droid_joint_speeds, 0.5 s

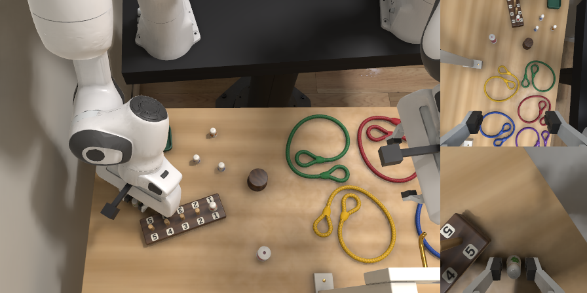R joints -13 23 -2 134 -109 9 -53, 548 -443 802, 37 -26 -89, -57 -82 0, 30. L joints 86 22 -68 107 46 67 94, 597 47 1078, -5 -37 -93, -100 -5 7, 80. Camera 780 -267 1688, -37 3 -93, 8 100 0

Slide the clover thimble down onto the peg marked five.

[0.00, 0.03, 0.01, -0.02, -0.06, 0.00, 0.05, 0.84, 0.00, 0.00, 0.00, 0.00, 0.00, 0.00, 0.00, 0.00]
